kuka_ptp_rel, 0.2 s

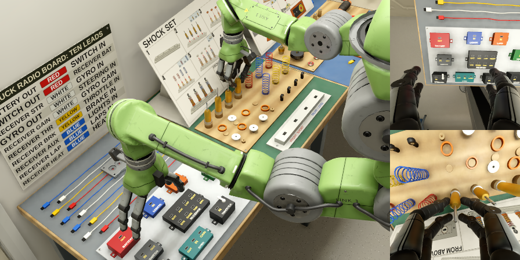R joints 6 33 25 35 143 113 58, 640 -254 64, 0 0 -100, 19 98 0, 17, tips 18 -16 147, 18 18 147, -18 14 146, -18 -12 146. L joints 16 -21 84 47 125 141 -161, 472 311 152, 0 0 -100, 0 -100 0, 126, tips 18 74 147, 18 -74 147, -18 -74 147, -18 74 147. Torso joints 807. Base. Camera 3 664 910, 49 -54 -69, -79 -61 -8

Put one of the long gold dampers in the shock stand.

R: GRIP(0.0)
R: SET_thumb({thumb_x 0.0, thumb_y 8.8, thumb_z -3.5})
R: SET_index({index_x 0.0, index_y -12.2, index_z -5.3})
R: SET_middle({middle_x 0.0, middle_y -12.3, middle_z -4.8})
R: SET_ring({ring_x 0.0, ring_y 12.2, ring_z -5.0})
